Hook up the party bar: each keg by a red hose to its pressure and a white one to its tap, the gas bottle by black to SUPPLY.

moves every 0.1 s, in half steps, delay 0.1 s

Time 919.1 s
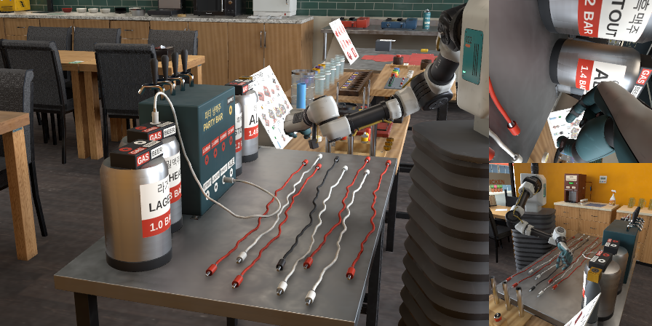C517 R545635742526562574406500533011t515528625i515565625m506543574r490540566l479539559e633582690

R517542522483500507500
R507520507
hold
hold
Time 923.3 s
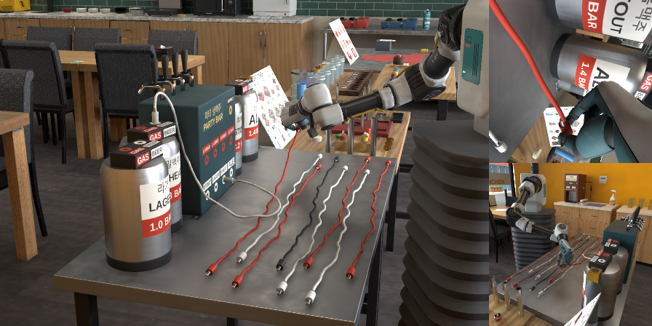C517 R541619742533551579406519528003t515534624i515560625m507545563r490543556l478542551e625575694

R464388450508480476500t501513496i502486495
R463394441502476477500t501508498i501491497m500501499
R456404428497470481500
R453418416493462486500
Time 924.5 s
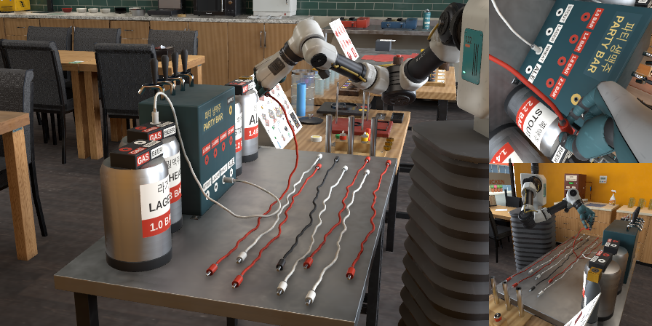C517 R510588690471561574429539441003t514535624i516560625m507546562r490543556l478542551e607584686

R456566414476450497500t503518493
R457576425474454498500
R458582441476462500500
R460582459478468503500
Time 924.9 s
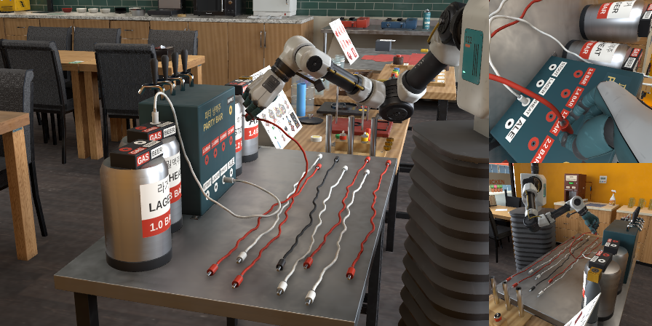C517 R500603672451573548456527414003t514535624i515560625m507546562r490543556l478542551e603592676

R468566478483478504500
R478540493491488504500
R492518498
R499504498498498501500t502512496i502486495
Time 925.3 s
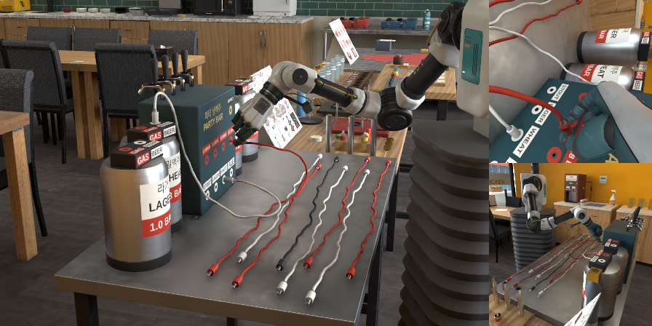C517 R493616667444576533468517407003t514535624i516560625m507546562r490543556l478542551e602595673

Rt502508498i502491497
Rt502508498
hold
hold
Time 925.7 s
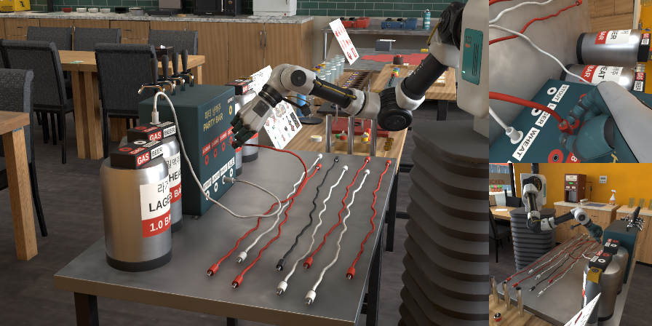C517 R493617667443576532469517406004t514533624i516560625m507546562r490543556l478542551e602595673

R504496499
hold
Ri500492498
hold
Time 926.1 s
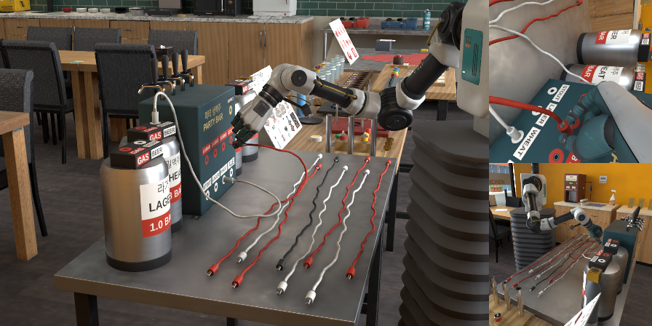C517 R493617668443576533469517407004t514533624i516560625m507546562r490543556l478542551e602594673

hold
hold
hold
R502504511499502498500
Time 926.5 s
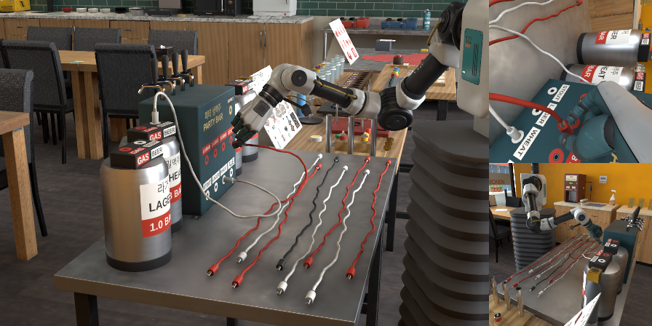C517 R493617668443576533469517407004t514534624i516560626m507546562r490543556l478542551e602594673

R503512522499504498500
R501516531499506498500
R498516530499508498500
R492510524501506497500
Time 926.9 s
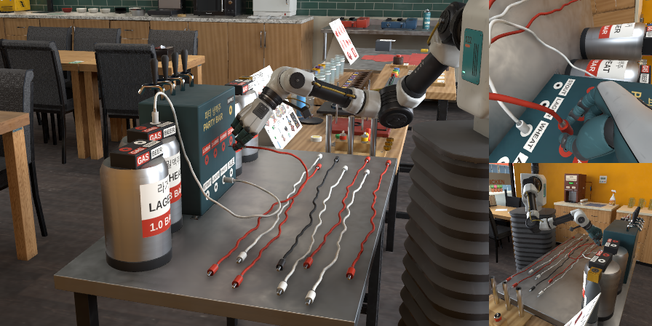C517 R493620674446577534465516408004t514534624i516560626m507546562r490543556l478542551e603593675

R488504515502504499500
R488500508t503510497
R491498504500502500500
R489494502
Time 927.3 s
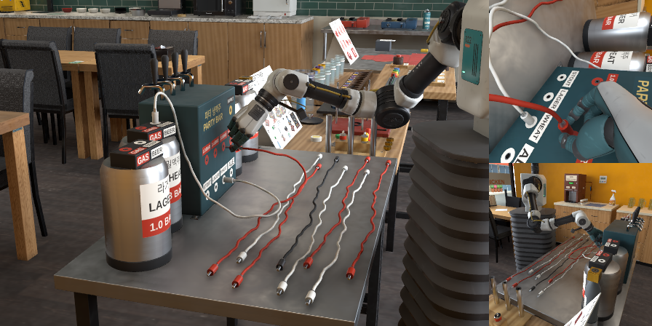C517 R491622677447577535463517409004t514534624i515560626m507546562r490543556l478542551e600593674

R491496501
R493496500
R494496499
hold
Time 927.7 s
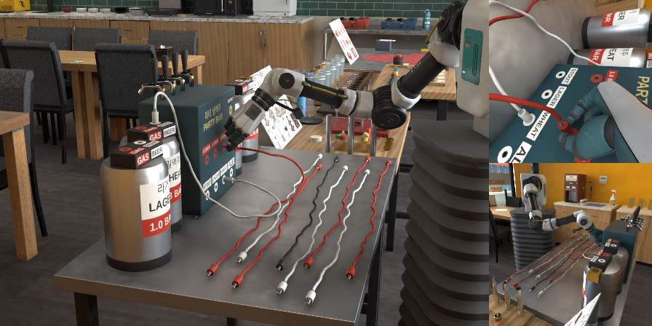C517 R489621677447577535463517409004t515534624i515560626m507546562r490543556l478542551e598593672

Ri501490497
Rt502512497i502489496
Rt502514496i502487495
Rt503517495i503484494
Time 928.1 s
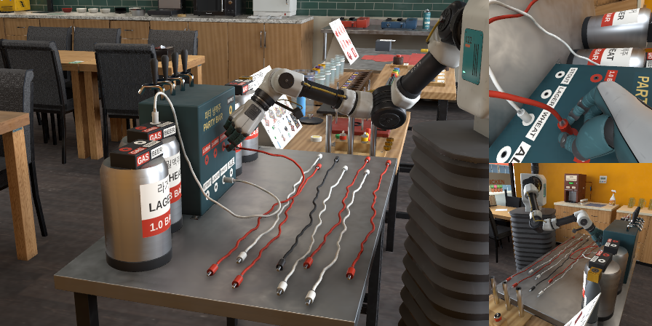C517 R489621677447577535463517409004t515534624i516560625m507546562r490543556l478542551e598593672

R500496500t503519493i503483493
Ri503482493
R500496500t502513496i502488496
Rt502515495i502486495
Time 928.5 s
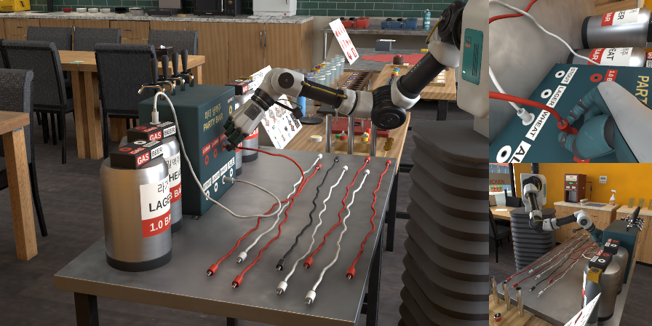C517 R489621677447577535463517409003t516534624i516560625m507546562r490543556l478542551e598593672

R500496500t502517494i502484494
R498496501500498500500t502519493i502482493
Ri503482493
R496496501
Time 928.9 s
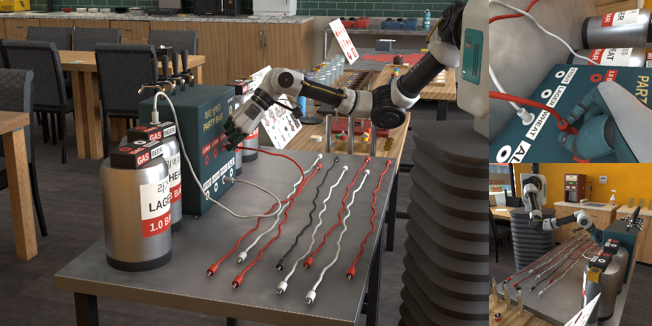C517 R489621677447577535464517408003t515535624i516560625m507546562r490543556l478542551e597593673

R493496500500498500500
R491496501
R489494502500498500500
R489496502500496500500
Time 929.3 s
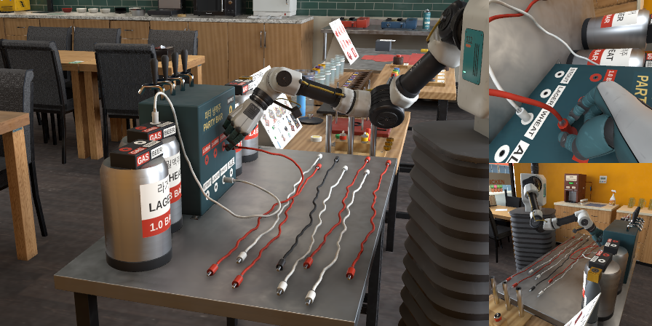C517 R488621678447578534465516408003t516535624i516560625m507546562r490543556l478542551e596592672

hold
R496496501501500502500
R499496498501504502500
R501498497501506502500
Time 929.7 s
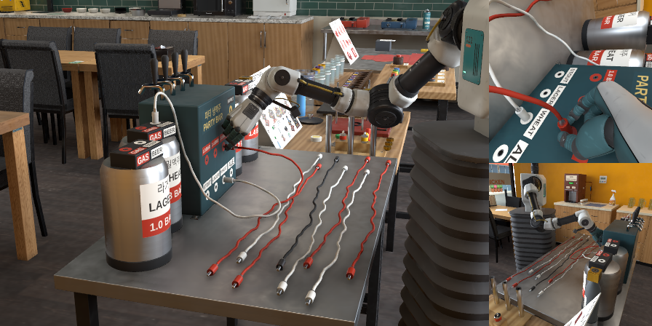C517 R487621678447578534466517408003t516535624i516560625m507546562r490543556l478542551e595592672

R501498497
hold
R502496499
hold
Rt501514495i503486495
Rt501505499i501495499
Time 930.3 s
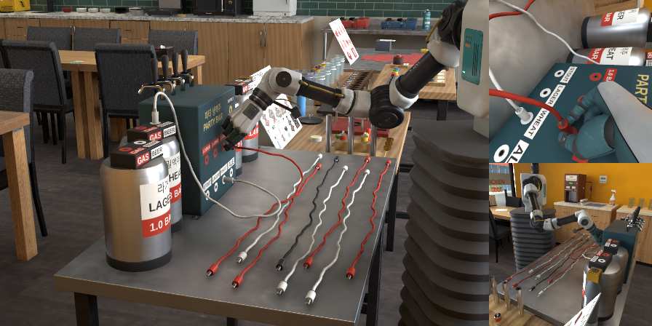C517 R487621678447577535464517408003t515535624i516560625m507546562r490543556l478542551e596593672

R501498497t500499500i500501500
Rt500497500i499503500
hold
Ri499502500
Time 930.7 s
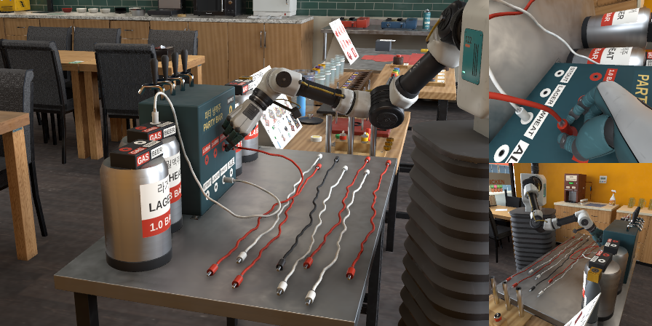C517 R487621678447577535464517408007t515532625i516562625m507546562r490543556l478542551e596593672

R501496497
hold
R503496498
R516498494502494506500
R528500491504490509500
